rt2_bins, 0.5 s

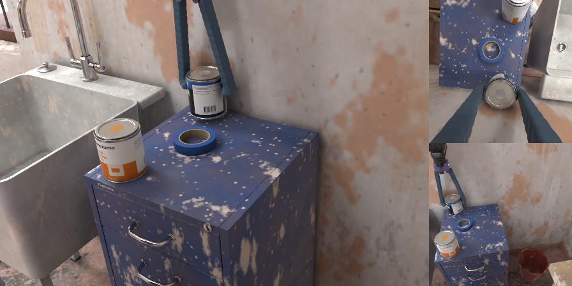R 573 -629 99, 10 -10 -99, 71 71 0, 111. Camera -664 -446 630, 86 -13 -50, -19 -98 -7

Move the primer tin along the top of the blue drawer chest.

0 129 126 128 128 128 128 134
